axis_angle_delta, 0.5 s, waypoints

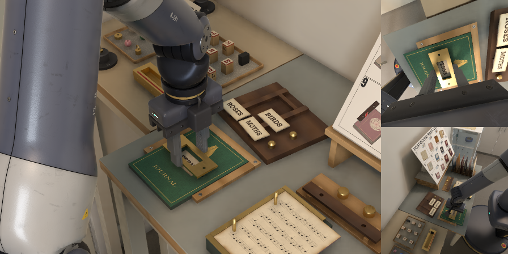R 428 160 34, 0 0 -100, 99 -13 0, 41. Camera -31 -360 686, 50 56 -65, 72 -69 -4

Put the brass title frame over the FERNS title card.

position: -0.3 0.1 -0.5; gripper: 3.5
